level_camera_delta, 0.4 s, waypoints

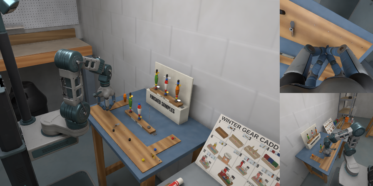R -204 714 1129, 0 100 0, -26 0 97, 7, tips 0 -13 157, 13 0 157, 0 13 157, -13 0 157. Base. Camera 784, 0 47 88, 100 -1 0

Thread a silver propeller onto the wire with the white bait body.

R572431480500519500493t500506497i493500496m500492496r507500496
